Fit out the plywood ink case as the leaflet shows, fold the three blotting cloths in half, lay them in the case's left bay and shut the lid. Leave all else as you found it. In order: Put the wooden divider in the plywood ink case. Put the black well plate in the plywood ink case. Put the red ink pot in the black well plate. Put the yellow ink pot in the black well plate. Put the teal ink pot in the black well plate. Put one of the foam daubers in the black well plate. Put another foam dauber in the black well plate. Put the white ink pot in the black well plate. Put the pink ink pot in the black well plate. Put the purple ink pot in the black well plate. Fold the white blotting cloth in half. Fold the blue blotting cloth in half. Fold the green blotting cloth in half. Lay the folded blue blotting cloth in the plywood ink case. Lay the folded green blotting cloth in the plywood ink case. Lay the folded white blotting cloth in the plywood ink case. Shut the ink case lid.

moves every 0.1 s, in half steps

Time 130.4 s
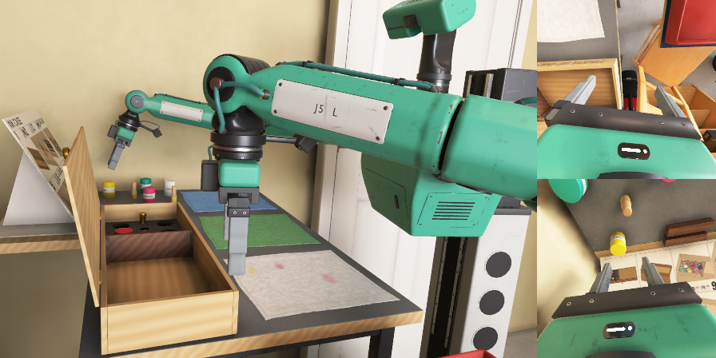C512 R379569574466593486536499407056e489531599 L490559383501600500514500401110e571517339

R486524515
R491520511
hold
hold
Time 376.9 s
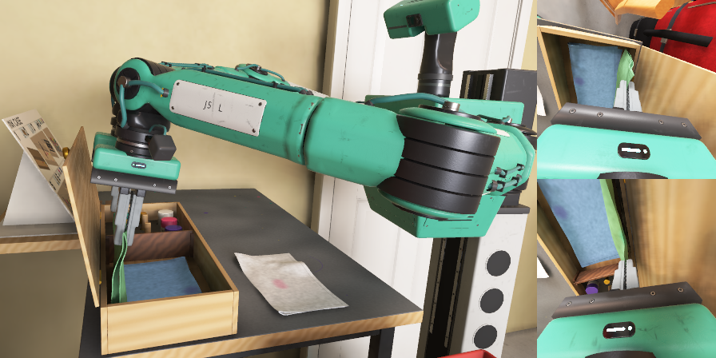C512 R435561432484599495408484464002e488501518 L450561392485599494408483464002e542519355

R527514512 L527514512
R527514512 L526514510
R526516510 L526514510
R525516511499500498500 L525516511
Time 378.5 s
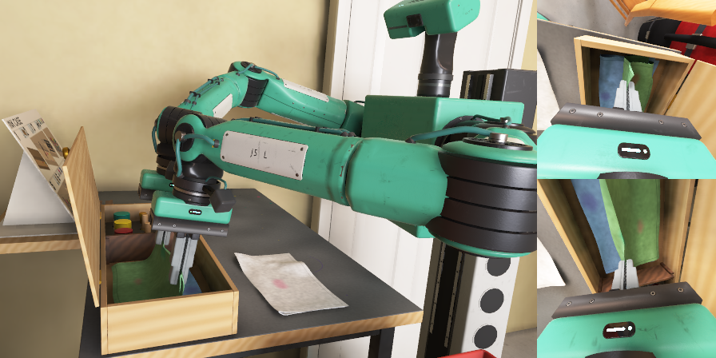C512 R453578439485599495408484464002e484500530 L468578399485599494408484464002e552525348

R520522510 L520522510
R520522510 L520522510
R520522508 L520520508
R515518508 L517516507
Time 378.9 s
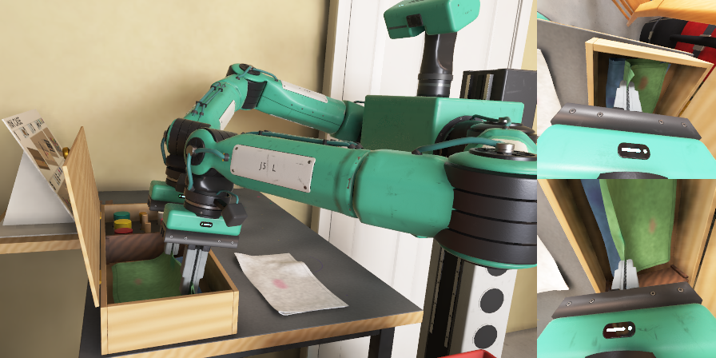C512 R457583440485599495408485464002e483501531 L472583401485599494408484464002e554528347

R513512506 L513514506
R510508505 L508510506
R508506506 L508506504
L505502503
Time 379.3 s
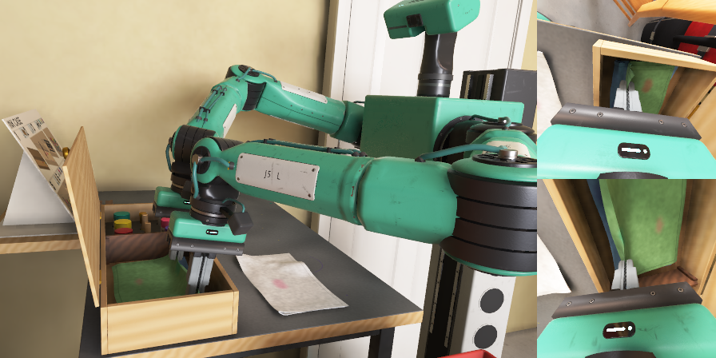C512 R459586441485599495408485464002e483502532 L474586401485599494408484464002e555529347

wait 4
L501500502
hold
hold
hold
R503498501500500500512 L501498502500500500512
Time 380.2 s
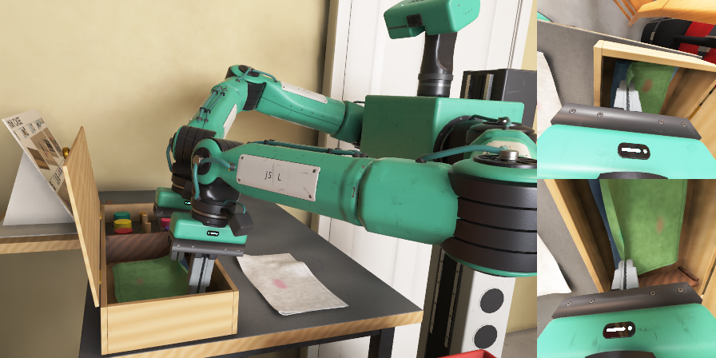C512 R459586441485599495408485464002e483502532 L474586401485599494408484464002e555529346

hold
hold
hold
R501498504 L501498502500500500500
hold
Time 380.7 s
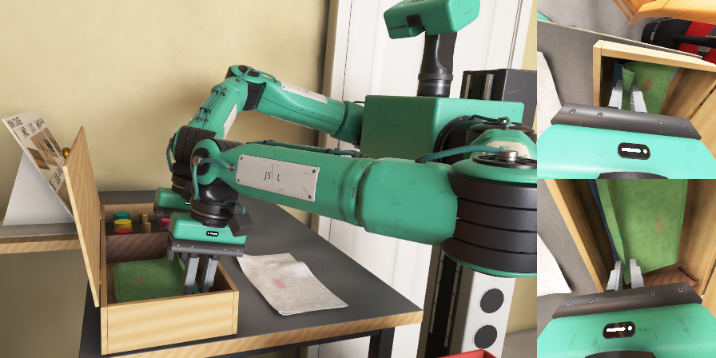C512 R459586441486599495408485464014e483502532 L474586401485599494408484464014e555529347

hold
hold
R503496501501500497500 L506494504503500495500
R505494503501500491500 L508492504505500490500
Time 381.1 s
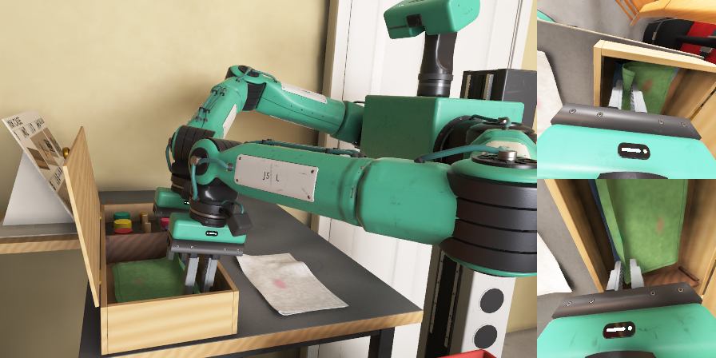C512 R460585441487599495408486464014e483502532 L475586401487599495408487464014e555529347

R509492503504500486500 L510488505506500486500
R513490506507502483500 L515486508506500481500
R519484506507500483500 L520484508505500482500
R520480508504500486500 L521482508504500486500
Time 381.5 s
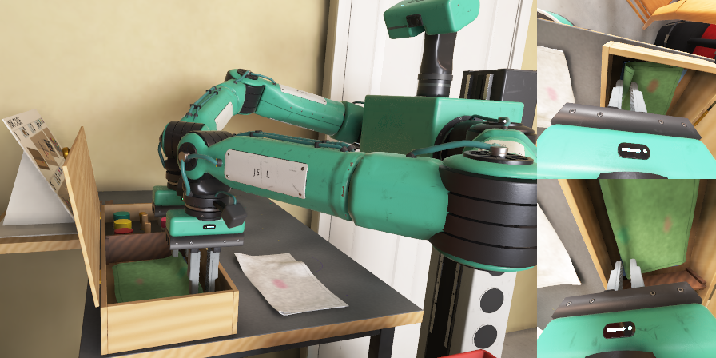C512 R462583442499600500407499464014e483504531 L478584402500600500407499464014e553528348

R515474508e502490499 L514474506
R506468504501500497500 L508468504501500497500
R501464502 L503464501
R501464502500500500503 L501464502500500500503
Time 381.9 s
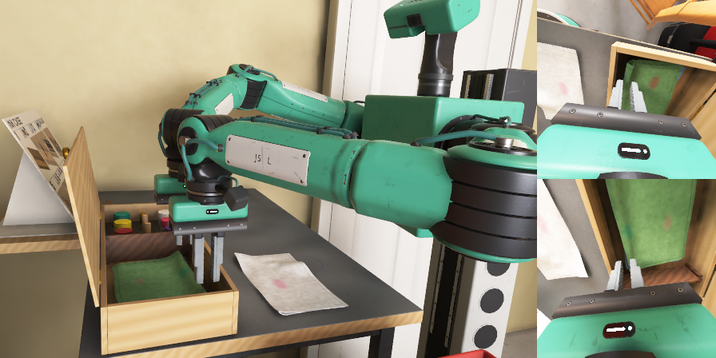C512 R463577442501600500407501464016e483501531 L479577403501600501407502464015e553526348

R499464503 L499464503
R499464503 L499464503
R501464502 L499464503e495480504
R501464502498500501504 L501464502498500501503
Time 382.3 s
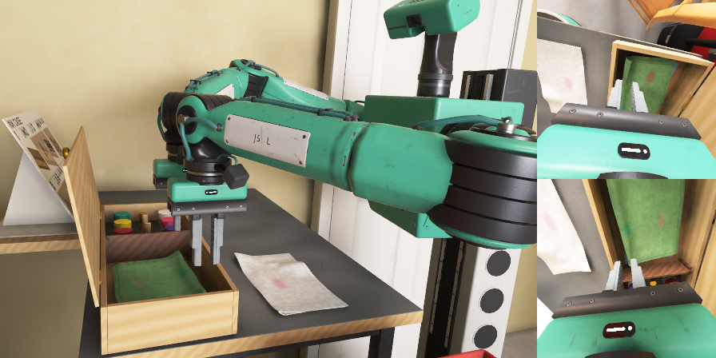C512 R463570442501600500407501464021e484498532 L478570403501600501407501464020e552523348

R501466502 L501464502
R501466502501500502500e506482494 L501464502
R500466500e508482491 L498466501501500502500
R500464500 L500466500501500502503
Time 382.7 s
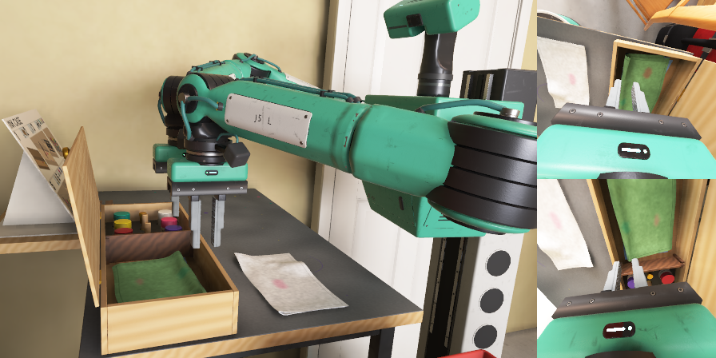C512 R462563442500600500407500464021e485494532 L478563403500600500407501464023e552519348

R501470502 L501470502
R501474502498500501503 L499474503
R499482503 L499480503
R501486502 L501486502
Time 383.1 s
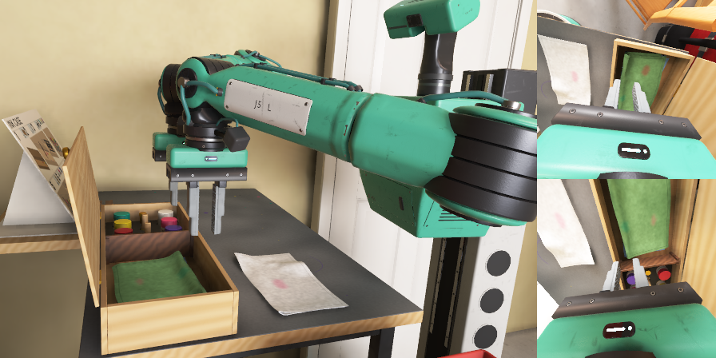C512 R462558442500600499407499464024e486492532 L477558403500600501407501464023e552518349

L503492501
hold
R501498504
hold
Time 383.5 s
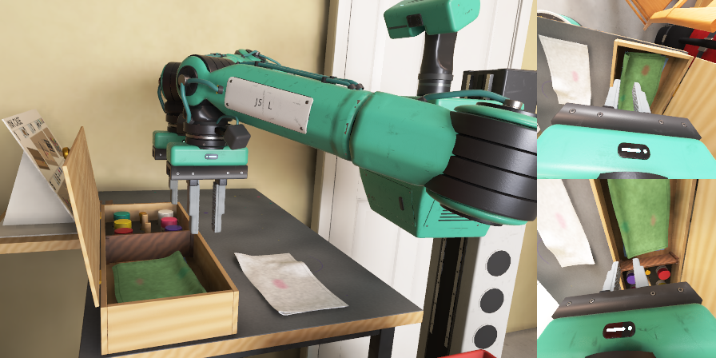C512 R462558442500600500407499464024e486492532 L477558402500600501407501464023e552517349

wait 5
L503498503
hold
hold
L501496504
hold
L501500502
L499506498
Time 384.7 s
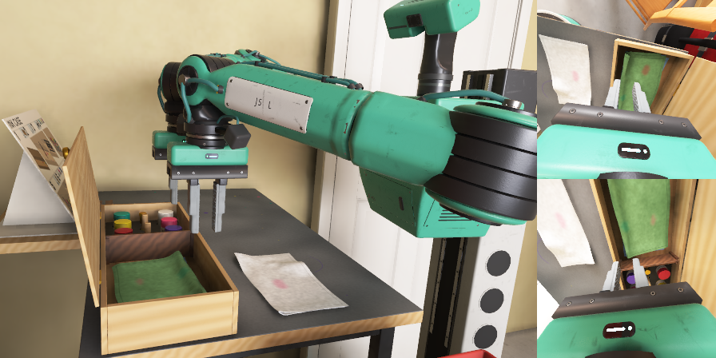C512 R462558442500600500407499464024e486492532 L478558403500600501407501464023e552518349

L496512495498500501495
L493518492
L491522490500500500491
L490526489
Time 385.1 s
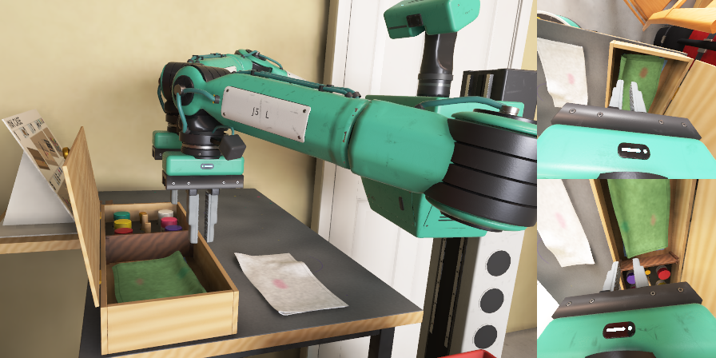C512 R462558442500600500407499464024e486492532 L476562401500600500407500464013e552519349

L489526487500500500496
L489528487
L489528487499502503500
L491528486
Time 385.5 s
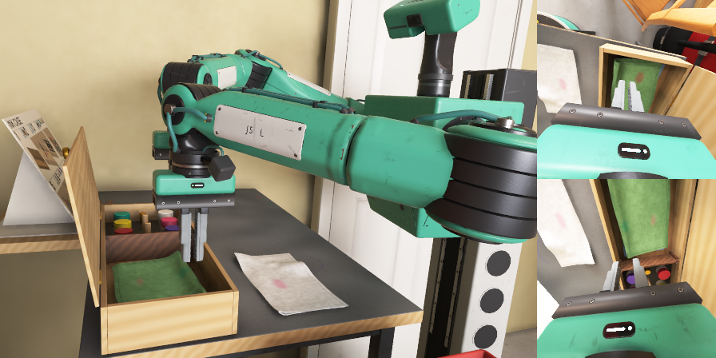C512 R462558442500600500407499464024e486492533 L473568397500600500407500464007e552522348

L492528488498500501492
L494530494
L497532497
L500532500
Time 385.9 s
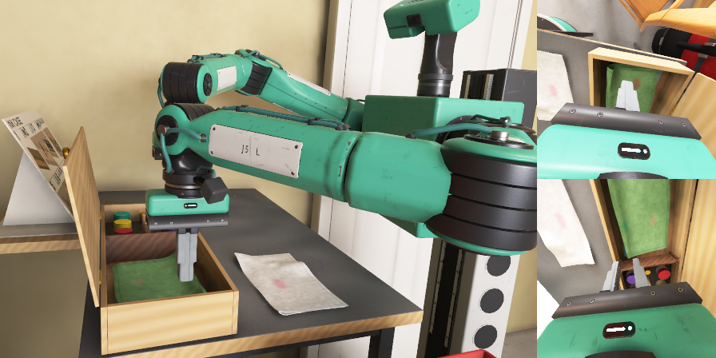C512 R462558442500600500407499464024e486492533 L472575395500600499407500464000e551525348

L503532501e499510498
L503532503e500508500
L506528504
L513524506
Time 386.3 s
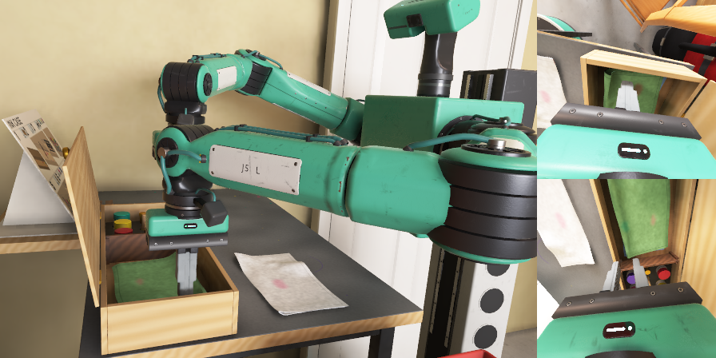C512 R462558442500600500407499464024e486492533 L472582395500600499407500464000e552527348

L520516508
L529506512
L534500514
L534496514
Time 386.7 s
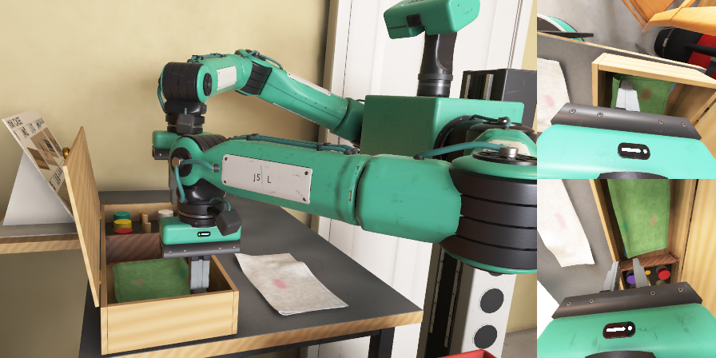C512 R462558442500600500407499464024e486492533 L477585397500600499407500464000e555528346

L527490512
L518478509
L508468506
L503464503
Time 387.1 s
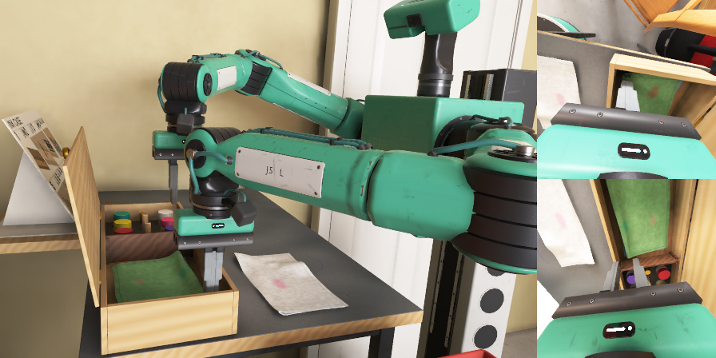C512 R462558442500600500407499464024e486492533 L481581399500600499407499464000e557527345

L501462502
L499460504
L502460506
Re499504498 L502462506e495482504
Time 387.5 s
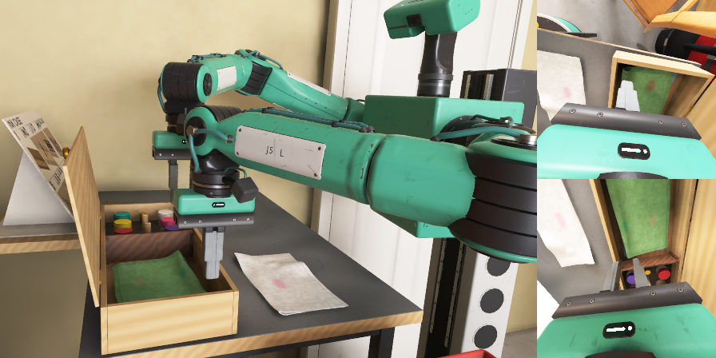C512 R462558442500600500407499464024e486492533 L481574399500600499407500464000e556525346

L502464506500500500511
L505464509
L506466511500500500511
L506470511
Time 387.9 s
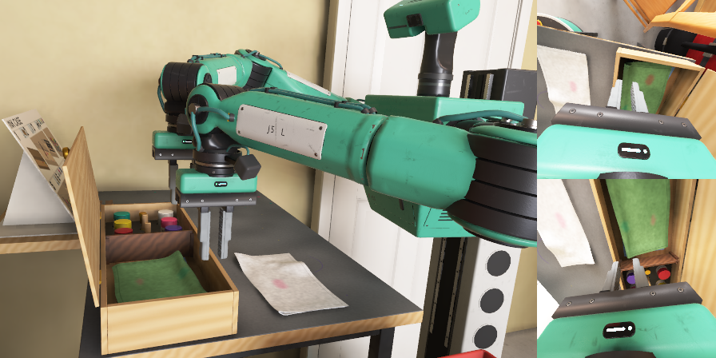C512 R462558442500600500407499464024e486492533 L481566400500600500407500464017e556521346

L505478509500500500503
L502484508
L502488506
hold
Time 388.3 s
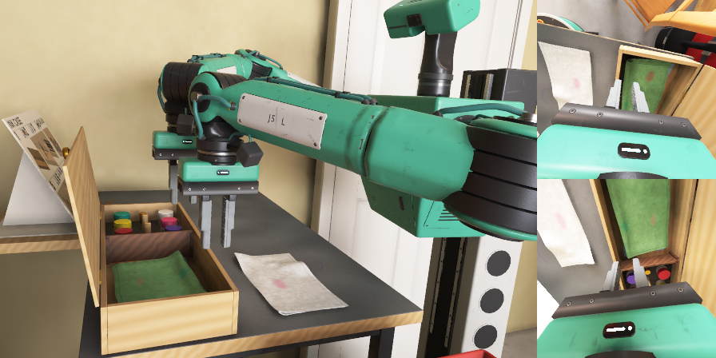C512 R462558442500600500407499464024e486492533 L482563401500600500407500464020e555520346

hold
hold
R511500507 L508500506
R520502510 L516500512500500500503
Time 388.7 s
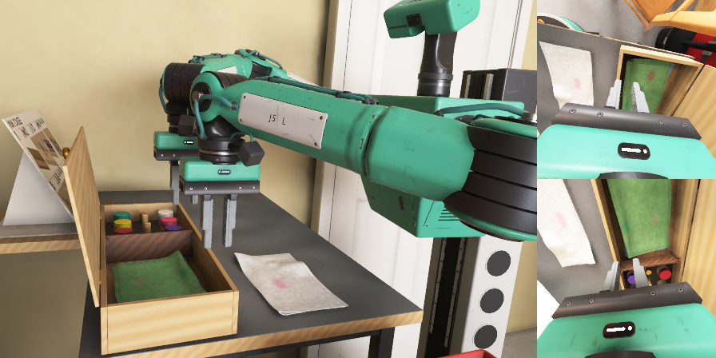C512 R463558442500600500407500464024e486492533 L483563402500600500407500464020e555520346

R532504515 L525500517
R540508519 L530500520
R547510523e500490519 L535502522
R550512524e502486518 L538502526
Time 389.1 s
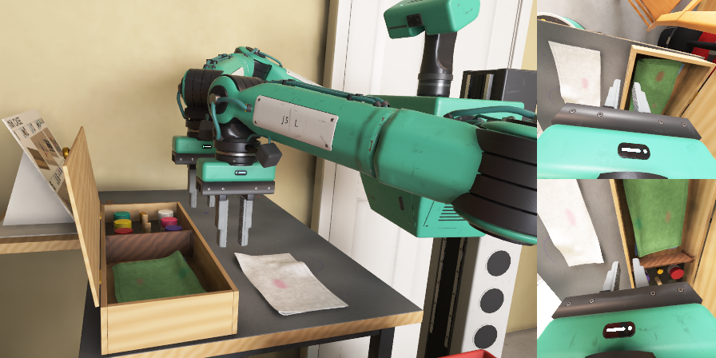C512 R472560446499600499407499464024e486490537 L489564406500600500407500464023e557521345

R552514523e499492517 L540504527
R550516524502502499503 L538508528500500500503
R545524521 L535518524
R540532521 L535524522
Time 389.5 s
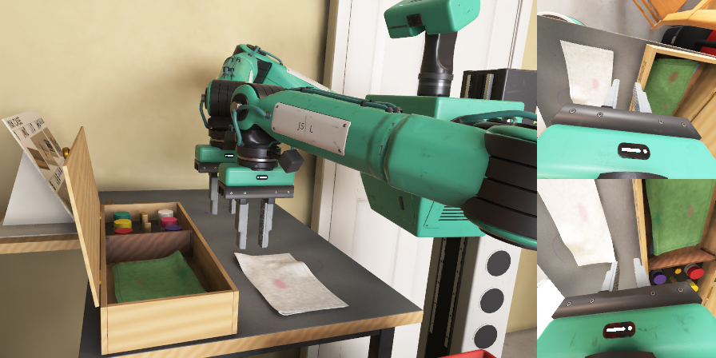C512 R481565450499600500406499465027e486488541 L496567411499600500407499464026e559521344

R536538520 L533532519e509508495
R533540519 L531536517
R528538514 L526534517
R523532512 L523528513
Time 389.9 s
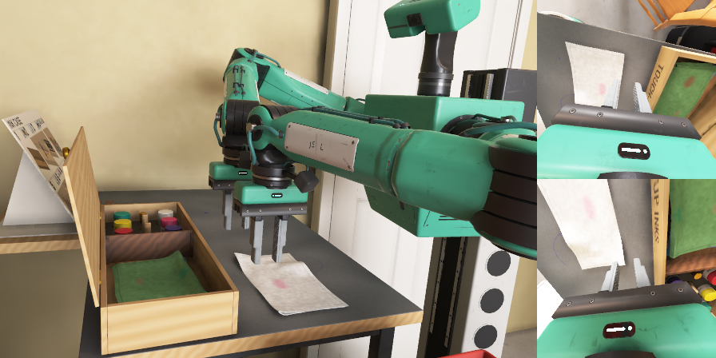C512 R487573453499600500406500465027e484490543 L502574414500600500407500464026e561524343

R518522509 L516520510
R513514508 L513512506
R508506506 L508506506
R503502503
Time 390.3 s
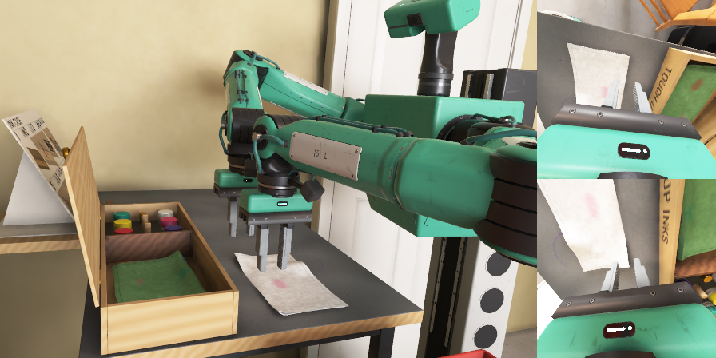C512 R489576454500600500406500465027e484491543 L504577415500600500407500464026e562525343

hold
hold
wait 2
R501504502 L501504502
R499514503499500498500 L501512502501500497500
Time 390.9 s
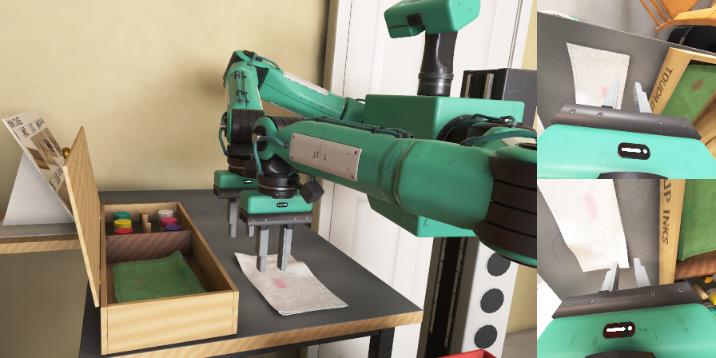C512 R489577454500600500406500465027e484492543 L504578415500600500407500464026e562525343

R498524501 L501524502
R496530501501498497500e495520491 L501530502501500497500
R498538501501498497500e494522489 L501536502501500497500
R500540500e494524489 L501538502501500497500
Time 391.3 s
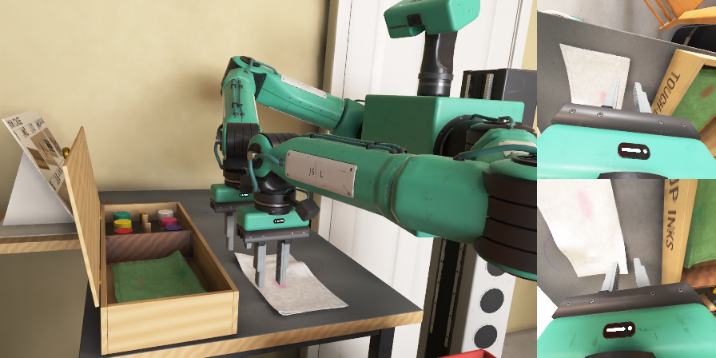C512 R488585454502600501407502464027e483496541 L504585415503600501407503464026e562528343

R501536502499500498500 L501536502
R501530502 L501528502
R501520502 L503520501
R503514503 L503514501
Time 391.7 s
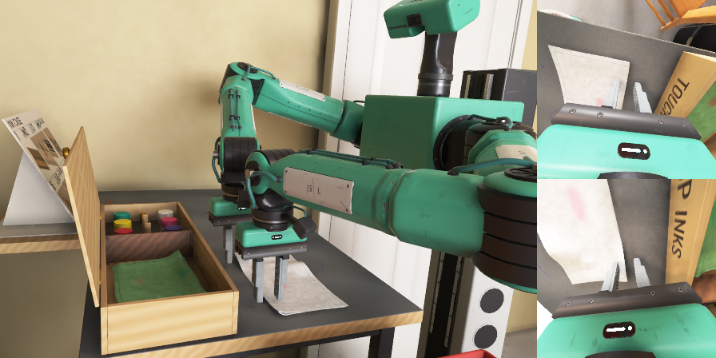C512 R488590454503600501407503464027e482500540 L504591415503600501407503464026e561531343

hold
hold
R501498502 L501498504
hold
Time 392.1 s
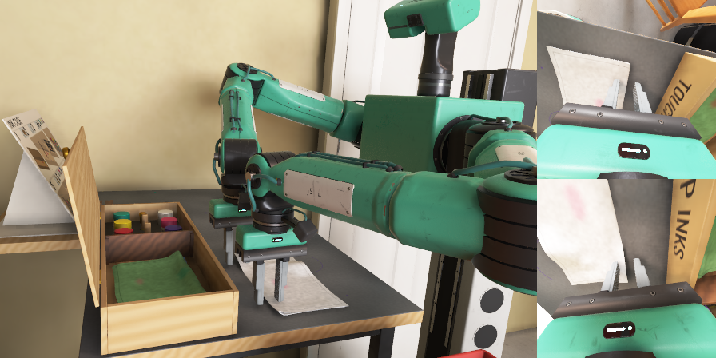C512 R488591454503600501407503464027e482500540 L504592415503600501407503464026e562532343

hold
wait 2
R501502502 L501500502
R501504502 L501502502
R501504502 L503502501
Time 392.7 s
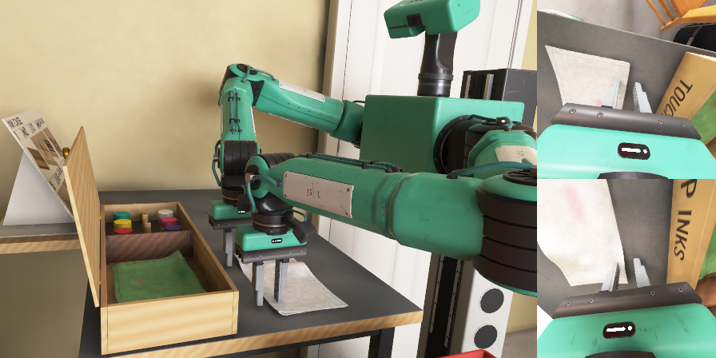C512 R488592454503600501407503464027e482501540 L504592415503600501407503464026e561532343

R503502501 L503502501
R503502503 L503502501
R503504503 L501502502
R501504502 L501502502
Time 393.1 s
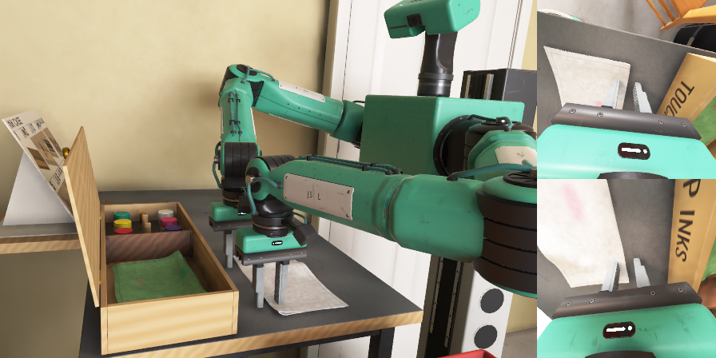C512 R488593454503600501407503464027e481501540 L504593415503600501407503464026e562532343

R501504502 L501502502
L501504502
R503504503 L503504503
R508504504 L506502504
R510502505 L510502505
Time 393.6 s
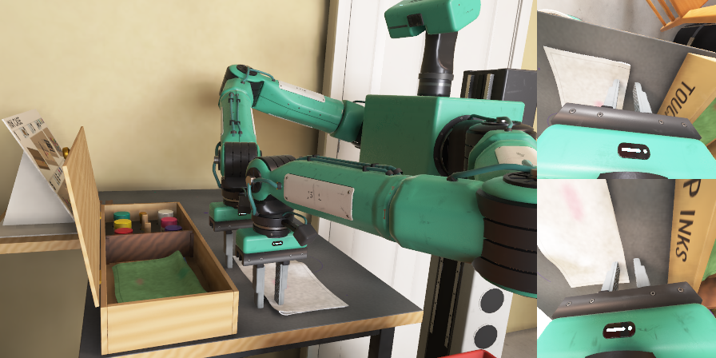C512 R489593454503600501407503464027e481501540 L504593415503600501407503464026e562532343

R513502506 L513502506
R513502506 L514502506
R513502506 L513502506
R513502506 L513502506
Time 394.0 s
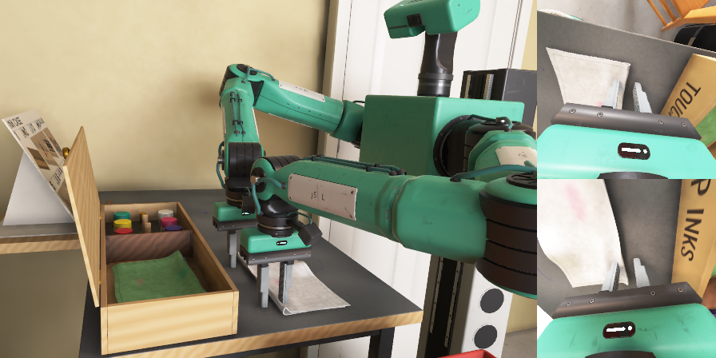C512 R491593455503600501407503464027e481501540 L506593416502600501407503464026e562532343

R513502506 L513502506
R513502506 L513502506
R511502507 L513502506
R508502506 L512502505
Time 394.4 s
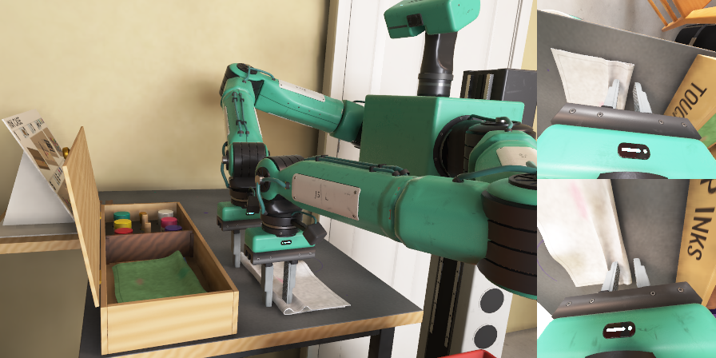C512 R492593455503600501407503464027e481500540 L508593417502600501407502464026e563533343

R506502504
hold
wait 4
R503504503500500500495 L503502503500500500496
L501502502
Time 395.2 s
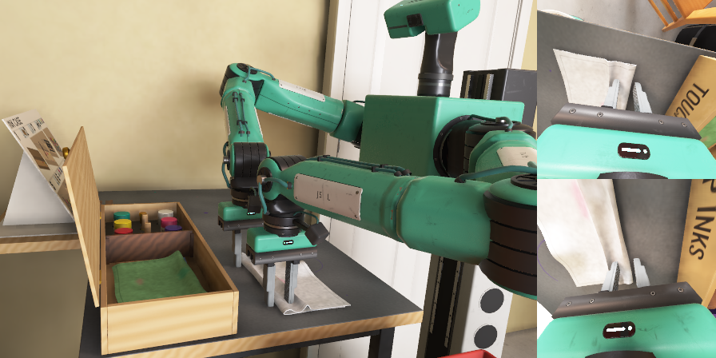C512 R493593456503600501407503464023e482500540 L509593417502600501407503464022e563533343

R501502502500500500495 L498502501500500500496
R496502501 L496502501
R494504500501500502496 L496502499500500500496
R494504500 L496502499
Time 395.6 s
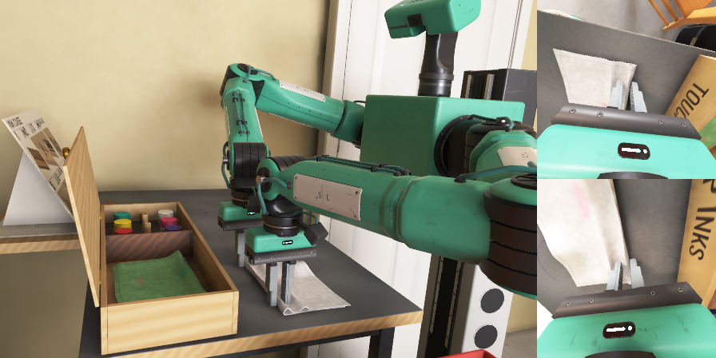C512 R493593455503600501407503464015e481501540 L508593417503600502407503464014e563533343

R494504500500500500485 L496502499500500500493
R494504500 L494504500498500501485
R492504501 L494502500
R492502501 L493502498500500500500
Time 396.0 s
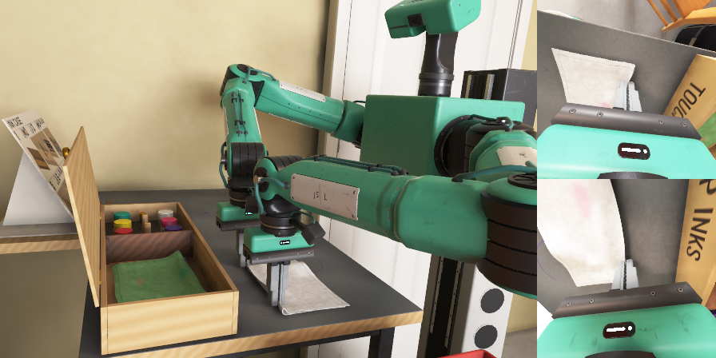C512 R492593455503600501407504464002e481501540 L507593416503600501407503464002e562533343

R491502499 L493502498
R494504500 L496504499
hold
R496502501 L498502501
hold
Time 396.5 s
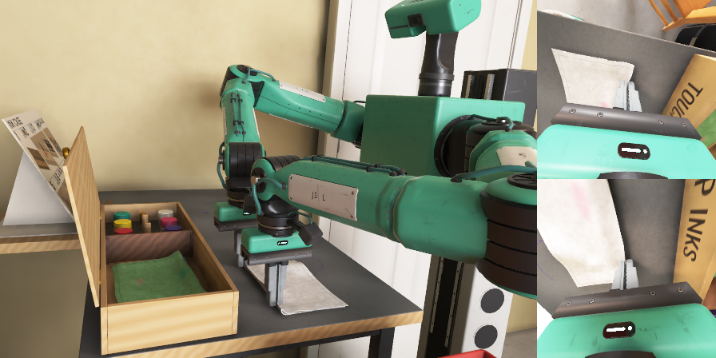C512 R491593455503600501407504464002e481501540 L506593416503600502407504465002e562533343

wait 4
R499500503 L498500501
hold
hold
hold
R498492501499500503500 L501492502
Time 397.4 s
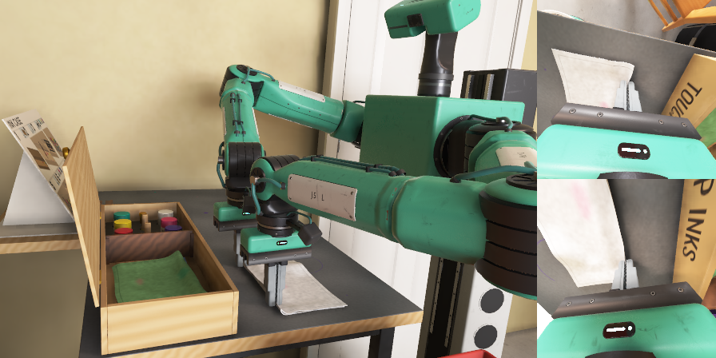C512 R491593455503600501407503464002e481501540 L506593416503600502407504464002e562533343

R498484501 L499484503498498501500
R501478502 L501478502
R505472503 L503470503499498503500
R505456503 L505456503
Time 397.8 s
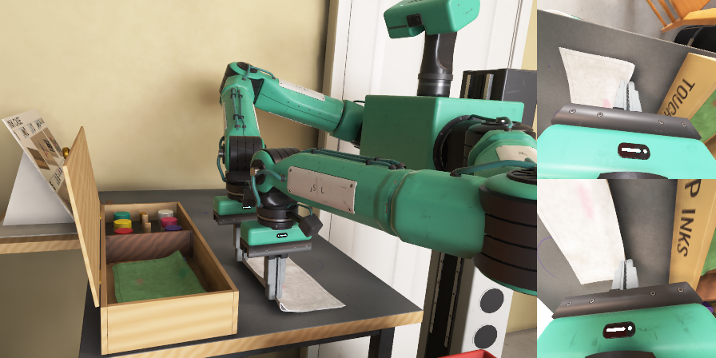C512 R490589455502600501407502464002e482499541 L506589416502600501407503463002e562531343

R507444502501500502500 L506446504
R506442504499500503500 L506444504
R506448504 L506446504498500501500
R506450504e509472508 L505450503499500503500
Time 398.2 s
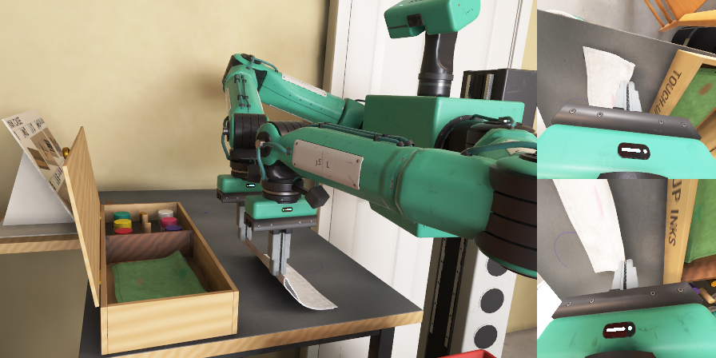C512 R491578455501600500407501464002e483493544 L507578416502600500407502463002e562527343

R506452504501500502500 L503450503
R505450503 L505450503
R505450503499500503500 L506450504498502501500
R503450503 L503452503499502503500e497476503
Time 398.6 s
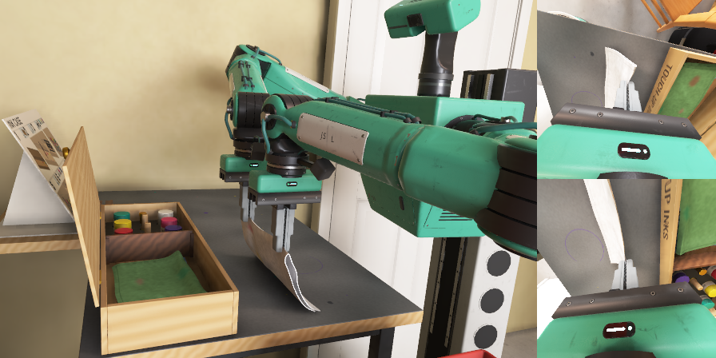C512 R492567455500600500407500464002e485487545 L507568416500600500407500464002e562523343

R503452503 L501452502
R498452501499502503500 L497450499499500503500
R495452497 L495452497499500503500
R491452497499500504500 L491452497499500503500
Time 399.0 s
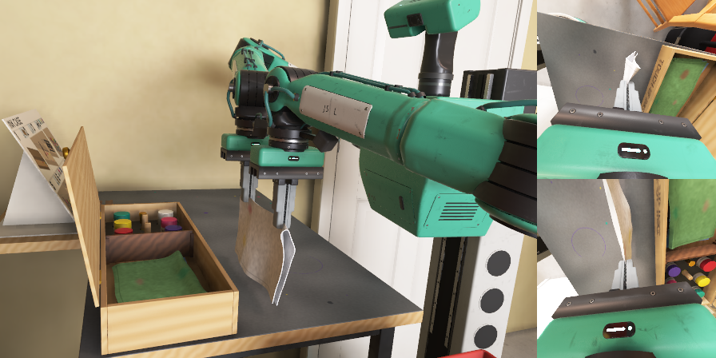C512 R492558455499600499407499464002e487483547 L507558416499600500407499464002e562519343

R488452495 L489452497499500503500
R488452495499500504500e512480498 L488452495499500503500
R488454495497500503500e512480498 L486454496497500505500
R486456494497500503500 L486456494
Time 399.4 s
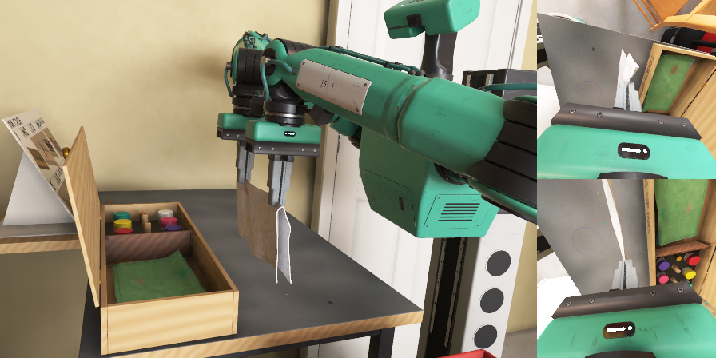C512 R489548453496600499407496464002e490478547 L504548415497600499407496464002e560515344

R481460494499500503500 L481460494499500503500
R476468491499500504500 L476468491499500503500
R471474488 L472474490497500505500e493486504
R467482488499500504500 L467482488
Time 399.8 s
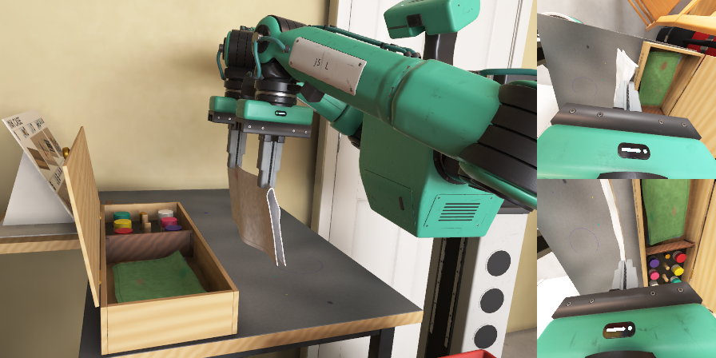C512 R484541451494600498407494464002e491476545 L499541412495600498407494464002e559512346

R462490487 L462488487499500504500
R460496486497500503500 L460494486
R457498484497500503500 L457496484497500505500
R457498484497500505500 L457498483
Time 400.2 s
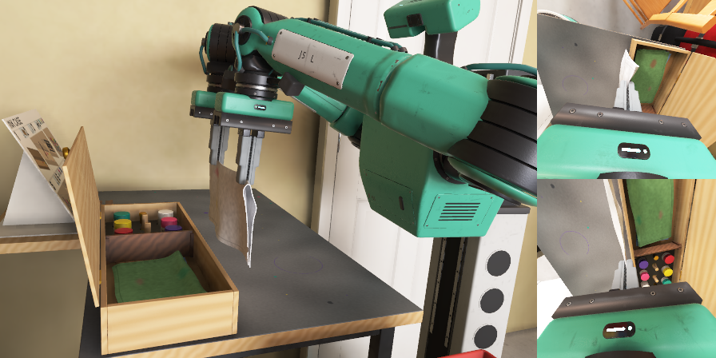C512 R475540447493600497407492464002e490479542 L490540409493600497407492464002e556512347

R457498484 L457498484
R455498483499500504500 L457498484499500503500
R455498483499500504500e500512473 L455498483497500505500
R457498484497500505500e502508472 L455498485
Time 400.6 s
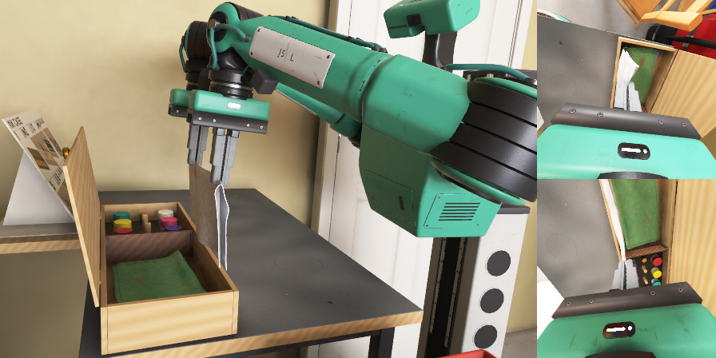C512 R465540443490599497407490464002e490481537 L480540404491600496407490464002e552512349

R457498484 L457498484497500505500
R457498484 L457498484
R455498485499500504500 L457498483499500504500e483494512
R455498483497500505500 L455498483499498504500
